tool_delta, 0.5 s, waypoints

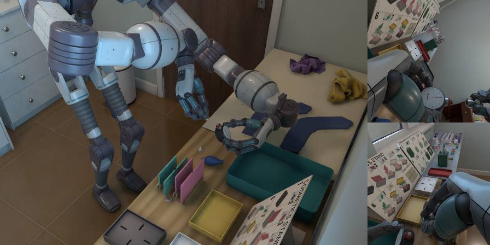R 65 770 950, 51 83 -24, -50 5 -87, 3, tips 22 47 153, 34 70 155, 8 70 155. L 157 857 935, -100 1 7, 7 -26 96, 47, tips 22 -23 153, 31 -93 155, 6 -89 154. Camera 1769, 0 65 76, 100 0 0

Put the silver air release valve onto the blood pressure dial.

R511482513500504460497t503513496i498492497m500495498 L500500500500500500485t505462489i499526494m500511497
